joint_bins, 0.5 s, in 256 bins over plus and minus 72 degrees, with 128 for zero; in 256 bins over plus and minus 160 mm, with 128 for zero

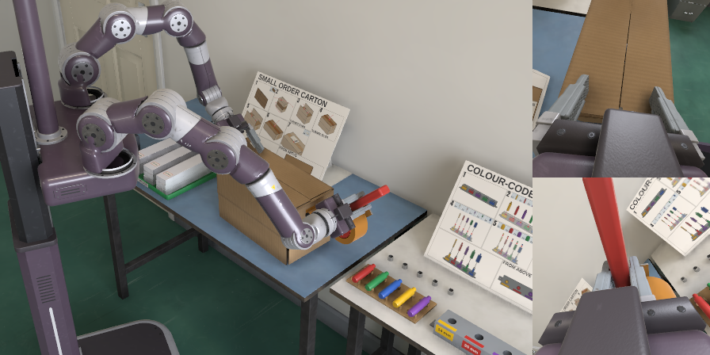R joints 38 71 32 43 -62 -72 73, 646 -415 1024, 95 32 -1, 22 -69 -69, 26. L joints 0 49 31 87 -81 -51 15, 492 15 964, 25 -77 -59, -95 -31 0, 94. Torso joints 830. Base. Camera -119 -1647 2014, 32 78 -54, 93 -37 0

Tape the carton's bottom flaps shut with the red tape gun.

127 111 134 139 130 128 122 0 128 128 128 128 128 128 128 255 128 128 128 128
